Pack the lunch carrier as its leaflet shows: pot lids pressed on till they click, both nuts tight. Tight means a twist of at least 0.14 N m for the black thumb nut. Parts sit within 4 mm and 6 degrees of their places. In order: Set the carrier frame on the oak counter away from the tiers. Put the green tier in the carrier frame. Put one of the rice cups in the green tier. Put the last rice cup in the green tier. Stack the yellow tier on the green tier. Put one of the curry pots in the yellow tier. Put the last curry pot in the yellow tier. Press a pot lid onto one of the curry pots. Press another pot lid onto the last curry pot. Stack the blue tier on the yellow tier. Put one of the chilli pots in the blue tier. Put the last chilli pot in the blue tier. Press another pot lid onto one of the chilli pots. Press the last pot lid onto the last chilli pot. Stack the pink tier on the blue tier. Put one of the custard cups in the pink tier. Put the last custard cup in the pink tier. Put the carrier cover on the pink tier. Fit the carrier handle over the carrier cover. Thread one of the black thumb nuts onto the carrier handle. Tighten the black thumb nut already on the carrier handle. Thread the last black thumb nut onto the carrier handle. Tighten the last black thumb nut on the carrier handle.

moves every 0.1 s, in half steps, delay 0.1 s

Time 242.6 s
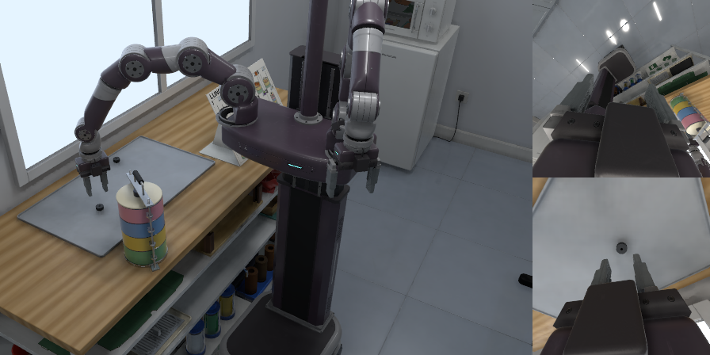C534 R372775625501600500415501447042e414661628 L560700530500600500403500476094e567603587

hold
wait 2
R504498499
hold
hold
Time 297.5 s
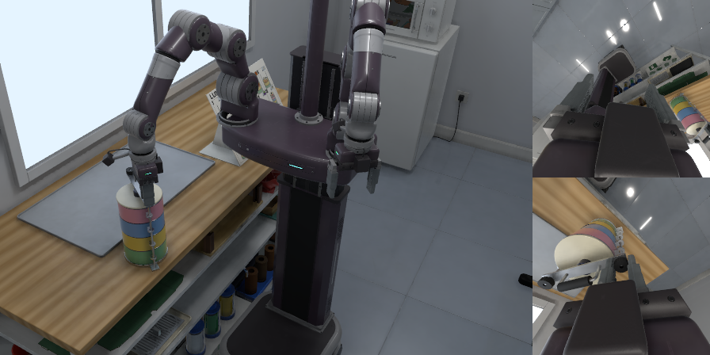C534 R428731556500600500529500404025e457624596 L561700530500600500403500476094e567603587

R503498503502614499497
R503498503502614499500
R503498503502614499497
R502498501502614499497
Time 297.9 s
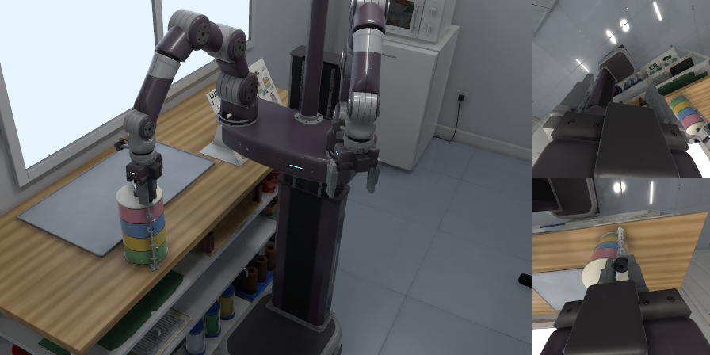C534 R428731556500600500448500414025e457623596 L561700530500600500403500476094e567603587

R502498501502614499500
R502498501502614499497
R501498502501614498497
R501498502499612498500
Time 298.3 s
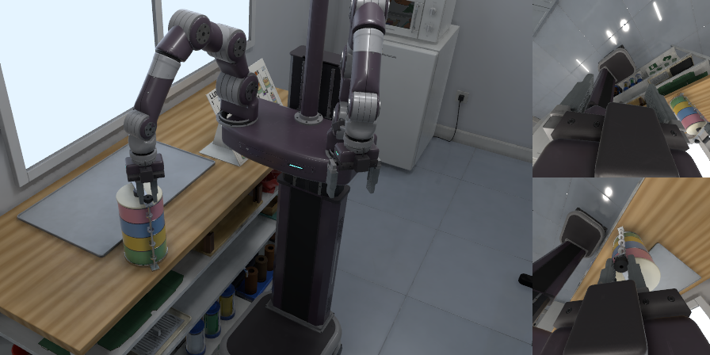C534 R428731556500600500402500482025e457623596 L561700530500600500403500476094e567603587

R501500502500612500500
R501500502502614499500
R501500502501612498500
R501500502500612500500
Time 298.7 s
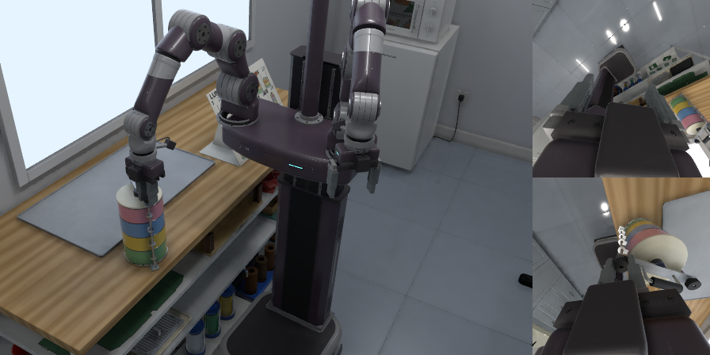C534 R428731556500600501421500561025e457624596 L561700530500600500403500476094e567603587

R501500502500614500500
R501500502500614500500
R499500502502612499500
R499500502502612499500
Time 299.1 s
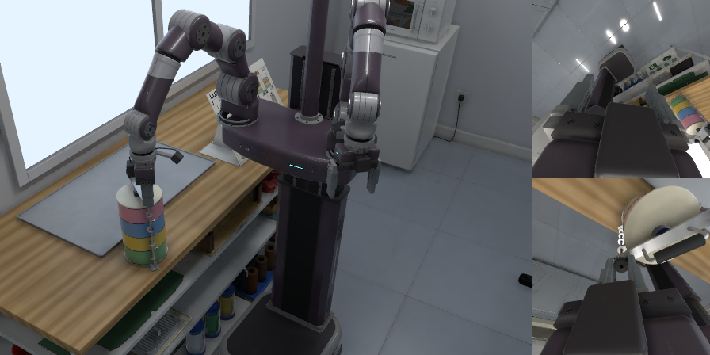C534 R428731556500600500493500600025e457623596 L561700530500600500403500476094e567603587

R499500502500612500500
R499500502500614500500
R499500504502614499500
R499500504502612499500
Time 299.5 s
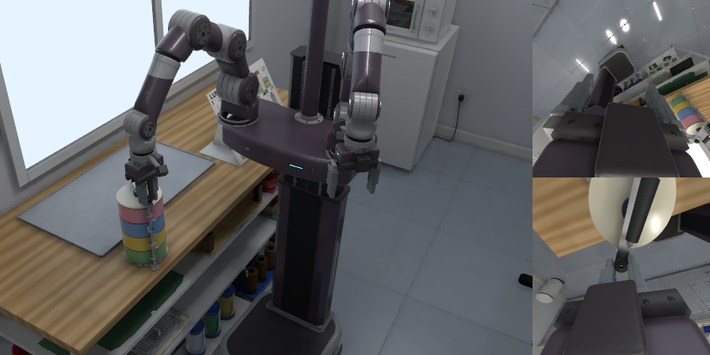C534 R428731556500600500569500572025e457624596 L561700530500600500403500476094e567603587

R501500504502614499500
R501500504500612500500
R501500504502614499500
R501500504502606499500
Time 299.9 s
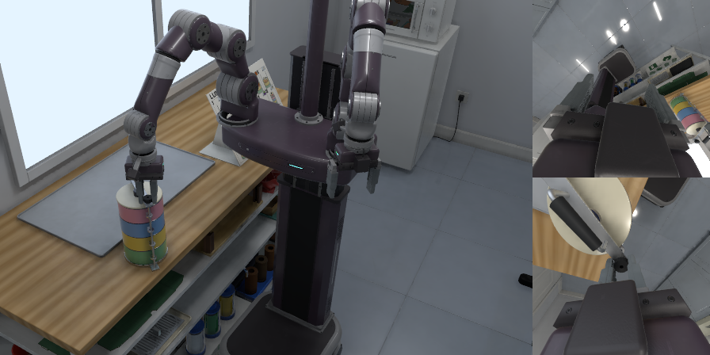C534 R428731556500600500600500497025e457623596 L561700530500600500403500476094e567603587

R501500504502568499500
R501500504500524500500
hold
hold
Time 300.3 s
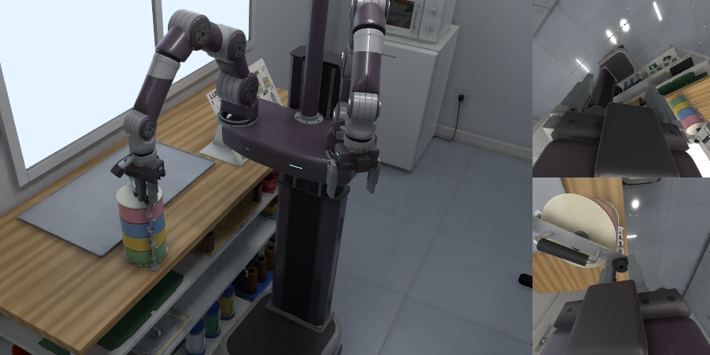C534 R428731556500600500591500458025e457623596 L561700530500600500403500476094e567603587

R501500504500452500509
R501500504500406500500
R501498504500388500500
R501498502498386501500
